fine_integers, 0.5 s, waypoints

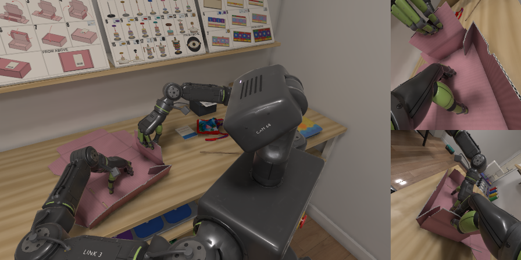R 490 -107 878, 4 4 -100, 18 98 5, 0, tips 14 37 124, 21 48 125, 4 51 124, -12 52 121, -28 53 111. L 531 25 766, 2 -2 -100, -16 99 -2, 91, tips 14 6 124, 21 -99 126, 4 -100 125, -12 -100 122, -28 -100 105. Base. Camera -78 387 1466, 49 -66 -57, -80 -61 2
48956,-10742,87824,2763,30967,691,0,1400,3714,12358,2073,4799,12484,440,5071,12387,-1242,5214,12127,-2818,5264,11074,53071,2475,76595,-2586,31160,-274,9100,1439,612,12402,2069,-9936,12567,388,-10041,12503,-1230,-9985,12159,-2762,-9978,10475,0,0,0

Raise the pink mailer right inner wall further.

48873,-10730,87109,3069,31134,767,0,2200,7713,10058,1872,2840,11467,463,4659,12171,-1241,4912,12025,-2627,4477,10786,53049,2559,75279,-2485,31304,-114,7598,1838,1,12605,2066,-9933,12568,189,-10104,12610,-1235,-9944,12164,-2756,-9979,10509,-1,-12,-2
